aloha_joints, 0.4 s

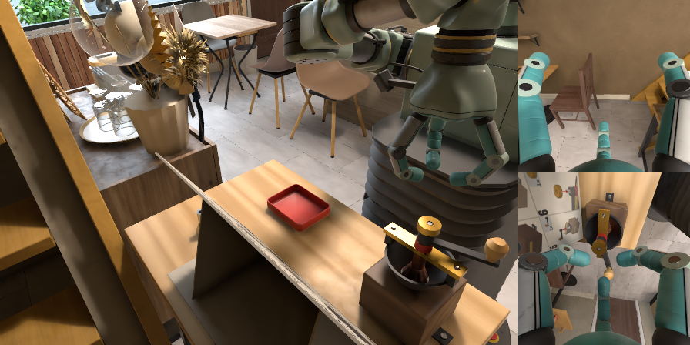R joints 108 -6 -70 83 -128 131 68, 413 137 258, 10 10 -99, -92 39 -5, 38, tips 0 -27 132, 23 13 133, -23 13 133. L joints -17 71 72 135 -141 83 -55, 399 508 381, 99 14 -7, 15 -89 43, 142, tips 0 82 147, 71 -41 147, -71 -41 147. Torso joints 244. Base. Camera 802 324 540, -43 -70 -57, -82 56 -7
[-0.297, 1.244, 1.250, 2.354, -2.457, 1.442, -0.959, 1.00, 0.000, 0.082, 0.147, 0.071, -0.041, 0.147, -0.071, -0.041, 0.147, 1.891, -0.106, -1.216, 1.443, -2.229, 2.291, 1.183, 0.26, 0.000, -0.027, 0.132, 0.023, 0.013, 0.133, -0.023, 0.013, 0.133, 0.244, 0.000, 0.000, 0.000]

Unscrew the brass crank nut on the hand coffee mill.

[-0.297, 1.245, 1.250, 2.354, -2.457, 1.441, -0.958, 1.00, 0.000, 0.082, 0.147, 0.071, -0.041, 0.147, -0.071, -0.041, 0.147, 1.845, -0.188, -1.336, 1.270, -2.197, 2.285, 1.077, 0.27, 0.000, -0.027, 0.132, 0.023, 0.013, 0.133, -0.023, 0.013, 0.133, 0.244, 0.000, 0.000, 0.000]
